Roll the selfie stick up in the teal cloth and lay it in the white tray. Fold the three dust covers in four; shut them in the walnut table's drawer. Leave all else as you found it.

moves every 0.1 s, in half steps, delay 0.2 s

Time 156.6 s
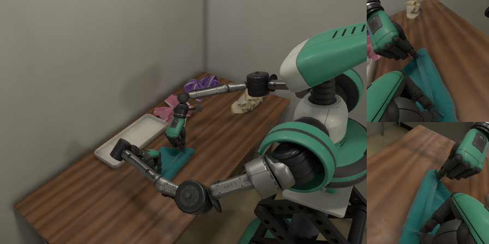C537 R491716483524596484439503421000t513538625i517552626m506545563r490543556l478541551e574660521 L469718449524596485448499415000t514460625i516446626m506455563r490457556l478458551e505670385

R506518497 L506518497t502486495i503516494
R505520498499500497500t503516495i502486495 L506520497497500498500t502483494i503518493
Rt504518494i503484494 Lt502481493i503519492
R503522499t504520492i504481492 L502520497t501478492i501521491
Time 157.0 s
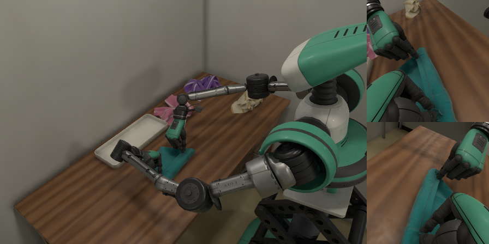C537 R492717483525595483439502421000t513539625i517552626m506545563r490543556l478541551e574660520 L469719449525595484448499414000t515461625i517447626m506455563r490457556l478458551e505670386

Rt504522491i504479491 Lt501474490i497520490
Rt503524490i503477489 L499520497t503473489i501524488
Rt504525490 Lt505473490
hold
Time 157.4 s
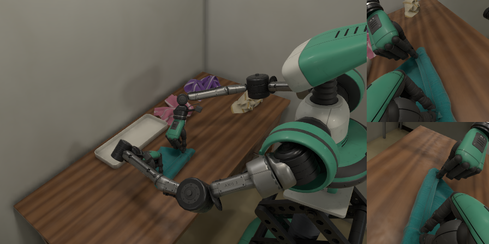C537 R492717483526595483439503421000t513539625i517552626m506545563r490543556l478541551e574660520 L470719448525595483448498414000t512460625i517448626m506455563r490457556l478458551e505670386

hold
Ri504476489
hold
hold
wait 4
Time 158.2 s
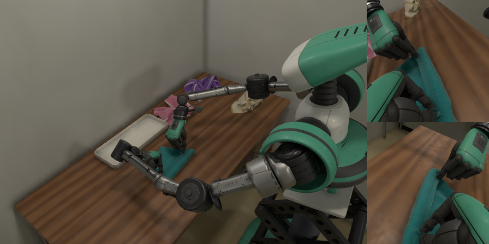C537 R492717483526595483439503421000t513539625i517552626m506545563r490543556l478541551e574660520 L470719448525595483448498414000t512459625i517447626m506455563r490457556l478458551e505670386

hold
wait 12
R500518500 L499518497
R500514500 L499514497
R499508502 L498508499
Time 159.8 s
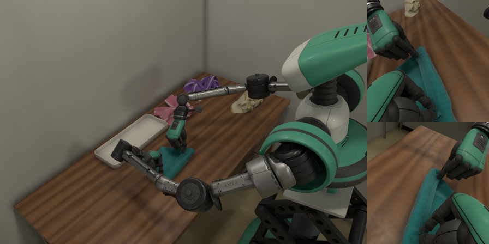C537 R492717483526595483439503421000t513539625i517552626m506545563r490543556l478541551e574660520 L470719448525595483448498414000t512459625i517447626m506455563r490457556l478458551e505670386

R499502502 L498500499
R499496502 L501496498
R502492501 L501492498
R503492499t504522492i504479491 Lt504481493i502521491
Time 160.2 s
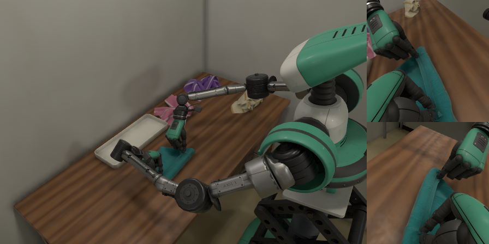C537 R492717483526595483439503421000t513539625i517552626m506545563r490543556l478541551e574660521 L470718448526595482448498414000t512459625i517447626m506455563r490457556l478458551e505670385

Rt503516495i502486495 L500496500t504487496i502515495
Rt503513496i502488496
L500500500
hold
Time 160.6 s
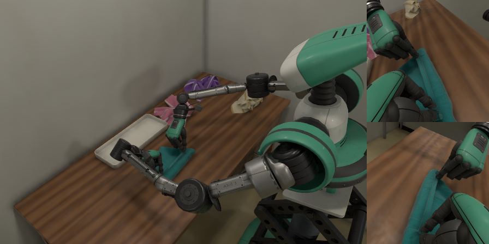C537 R493716483526595483439503421000t513539625i516552626m506545563r490543556l478541551e574660521 L470717448526595483448499414000t514459625i519447626m506455563r490457556l478458551e504670385

R500500500
hold
hold
hold
L501502498
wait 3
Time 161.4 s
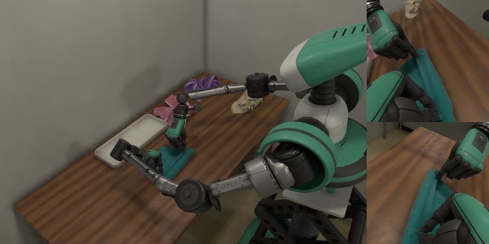C537 R492716483526595483439503421000t513539625i517552626m506545563r490543556l478541551e574660521 L470717448526595483448498414000t514460625i519447626m506455563r490457556l478458551e504670385

R499500502 L499502502
R495500504 L495502504
R493500505 L493500505
R493502505 L493500505
R492502507 L490500506
R492500507 L490502506
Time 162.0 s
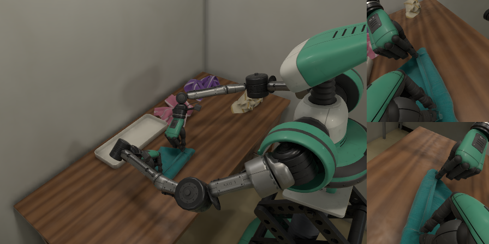C537 R491716483526595483439503421000t513539625i517552626m506545563r490543556l478541551e573660520 L469718449526595483448499414000t514460625i519447626m506455563r490457556l478458551e504670386

R492500507 L492502507
R492502507 L492500507
R492502507 L490500506
R493504505 L493504505
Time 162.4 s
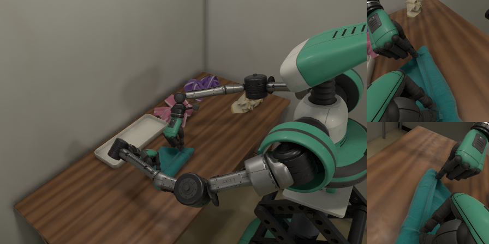C537 R489716485526595483439503421000t513539625i517552626m506545563r490543556l478541551e572659517 L467718450526595483448499414000t514460625i519447626m506455563r490457556l478458551e504668390

R495508504 L496508503
R497510501 L497510501
R499510502 L497510501
R499510502 L497510501
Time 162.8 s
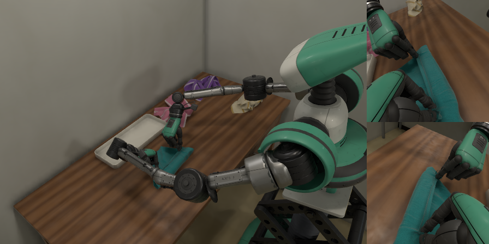C537 R488717486526595483439503421000t513539625i517552626m506545563r490543556l478541551e570659514 L465719451526595483448499414000t514460625i519447626m506455563r490457556l478458551e503667393

R499512502 L499512502
R500512500 L499512502
R500510500 L500510500
R499506502 L498508499
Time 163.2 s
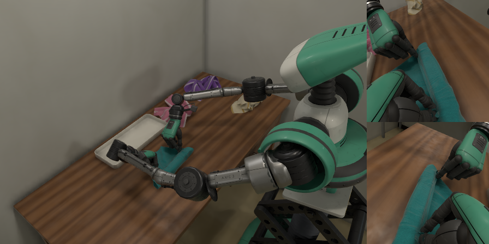C537 R487720486526595483439503421000t513539625i517552626m506545563r490543556l478541551e569660512 L465721452526595483448499414000t514460625i519447626m506455563r490457556l478458551e504668395

Lt503484494i500517493
Lt503482493i500519492
Lt503479493i501521491
Lt504477492i502523490
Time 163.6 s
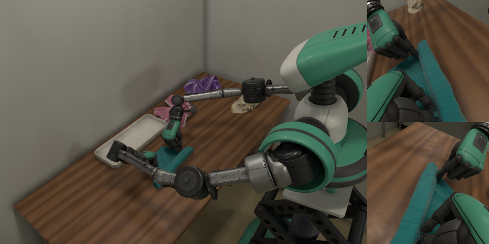C537 R487721486526595483439503421000t513539625i517552626m506545563r490543556l478541551e568660511 L464723452526595483448499414000t513460625i519447626m506455563r490457556l478458551e504667396

Lt504476491i501524489
R499500502t503509497i501493497m500500502r500499501l500500501 L499502497t505484494i502517493m500501502r500501502l500501501
R499500506t502499499i499504500m500499507r500498506l501499503 L495502497t504499498i500501498m500501506r500502506l501501503
R500500509t502491499i498513500m500500508l501498507 L493502496t503510499i497488500m500501510l501503506
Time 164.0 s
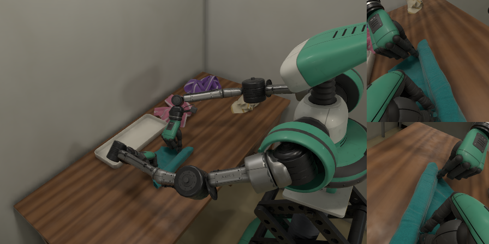C537 R487721486526595483439503421000t513539625i517552626m506545563r490543556l478541551e568660511 L464723452526595483448499414000t512460625i518447626m506455563r490457556l478458551e504667396

R500500509t502490499i498517500m500500506r500499504l501498505 L493502496t503513499i497487499m500500509r500501507l500502505
R502500505i499512499m500500505r500500502 L495500497t502513499i498488499m500500502l500501503
R503498504t500496500i500505499m500499504r500500502l500500502 L497498498t500506500i499495500m500500502r500501503l500500502
R502500505m500500502r500500502 L497498498t500501500i500499500r500500502
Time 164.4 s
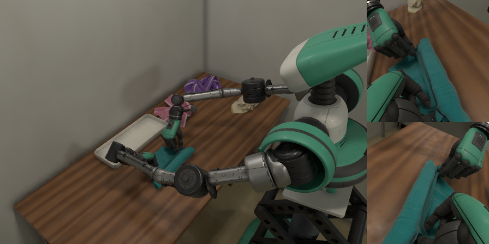C537 R487721488526595483439503421006t515532624i515561626m506544571r490541562l479539557e568660510 L463723451526595483448499414004t515467624i516439626m506456572r490459562l479461556e504667397

Ri500499500m500500501r500500502l500500502 Lt500498500i500499500l500500503
Rr500500502 Lt500493499i501504499r499500500l500500501
Lt500489498i501508498m500500497r500500497l501499498
Rr500499501 Lt501485496i502513496
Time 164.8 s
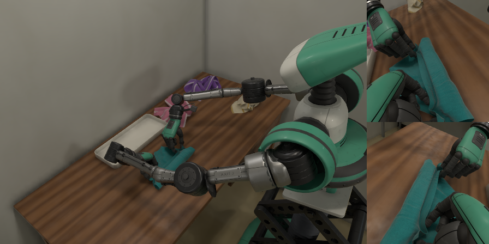C537 R487721489526595483439503421012t515528624i515566625m506544574r490541564l478539558e568660510 L462723451526595483448498414012t515472624i515434625m506456574r490460566l478461558e503666398

Rr500499501 Li501511497m500500497r500500497
Lt500496499i500503499m500500497r500500497l500500498
Lt500502501i500498501m500500497l500500498
Lt500503501i500497501m500500497r500500497l500500498
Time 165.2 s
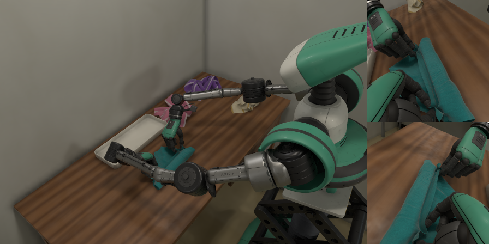C537 R487721489526595483439503421012t515528624i515565625m506544574r490540566l478539559e568660510 L462723451526595483448498415000t516459621i517444622m507456571r490460563l479460556e503666398

Lt500504502i499496502m500500497l500499498
Lt500504502i499496502r500499498
Lm500500501r500499500l500500501
Lm500500502r500499502
Lm500500503r500500503l501501503
R500496500 L500494500m500500503
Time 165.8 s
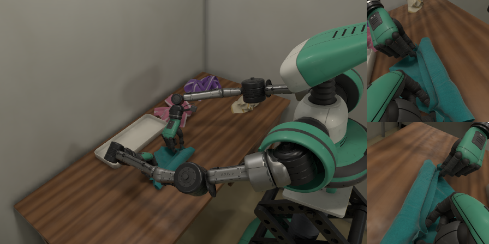C537 R487721489526595483439503421012t515528624i515565625m506544574r490540566l478539559e568660510 L462723451526595483448498414002t515465624i516439625m507456567r490459559l478459554e503666398

R500494500 L499488502r500501502l500501502
R500490500 L497480501m500500502
R501486503 L497474501m500500502r500500502l500500501
R501484503 L496468503
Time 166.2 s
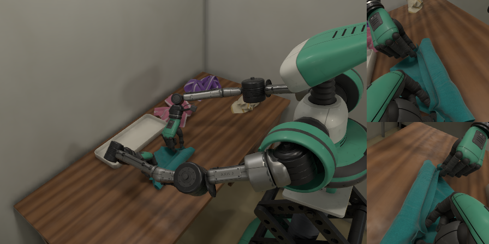C537 R487721489526595483439503421012t515528624i515565625m506544574r490540566l478539559e568659511 L462722451526595483448498414002t515465624i516439625m507456570r490459562l479460556e503666398

R501482503 L498466503500498500500l501500501
R501480503 L500472504502492501500t499506500i499497500m499500502r500500502l500500502
R500478504 L504480505501486503500t499507500i499496500
R503478504e505486516 L509486505500478504500m500500502e502514448
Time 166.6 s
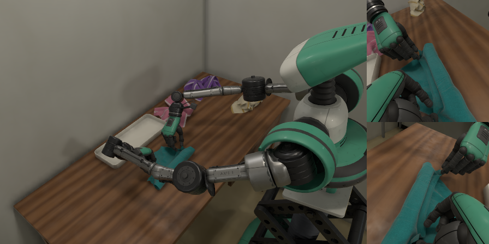C537 R487717489526595483439503421012t515528624i515565625m506544574r490540566l478539559e569658513 L461715452526595483449498414003t515465624i516438625m507457572r490459564l479461558e502664396

R504480505 L513490505499472506500m500500501
R508484509501502503500 L517492507499468506500
R513486514503502504500 L516494509499468506500
R520490518503502504500 L516494509499468506500
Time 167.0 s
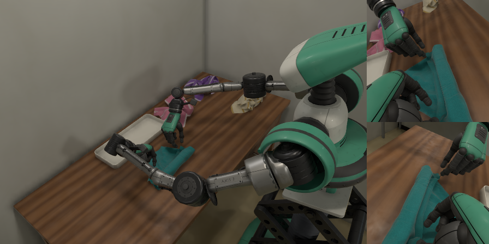C537 R488713490526595483439503421012t515528624i515565625m506544574r490540566l478539559e569656515 L463712453525596486463496407011t514471624i515435625m506457574r490459566l478461559e503667387

R525492521503502506500 L516494509499468506500
R527494525503502506500 L517494507499468506500
R529494526504504505500 L517494507499468506500
R532494525506504506500 L514494508501468507500
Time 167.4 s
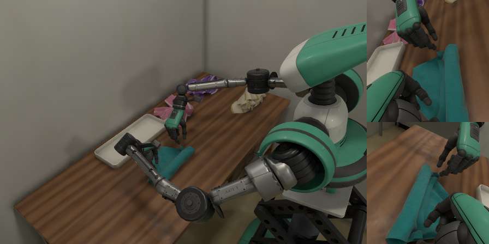C537 R491711494522596485437503422012t515528624i515565625m506544574r490540566l478539559e576656525 L466711455523597491486494401011t515472624i515435625m506456574r490459566l478461559e505670376

R532496525505504507500 L514494508501468507500
R532496525503502506500 L516494509499468506500
R531496527503502506500 L516494509499468506500
R531496527505504507500e543492533 L517496507499468506500
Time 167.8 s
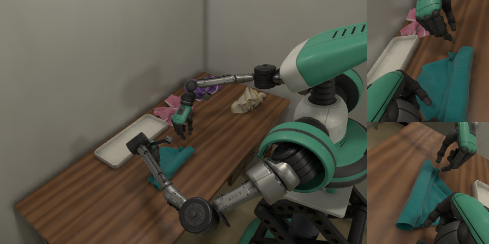C537 R498710500517598488435502424012t515528624i515565625m506544574r490540566l478539559e585657535 L469710457519598495511493401011t515472624i515435625m506456574r490459566l478461559e508671367

R531496527505504507500e542490531 L517494507499468506500
R531494527505502507500e542492528 L516494509499468506500
R531498527506502506500 L516494509498468508500
R531498527504504505500 L516496509498468508500
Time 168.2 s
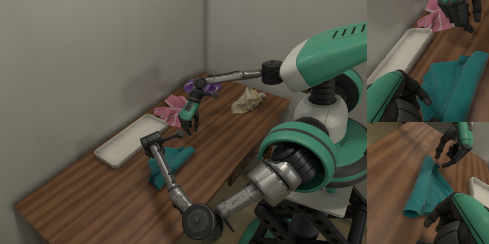C537 R504709506511599492433501426012t515528624i515565625m506544574r490540566l478539559e595656542 L472709459515599498535493407011t515472624i515435625m506456574r490459566l478461559e510670362

R531496527503504506500 L517496510499468506500
R531496527505504507500 L517496510499468506500
R530494524506502506500 L516494509499468506500
R527494522504502505500 L516494509499468506500
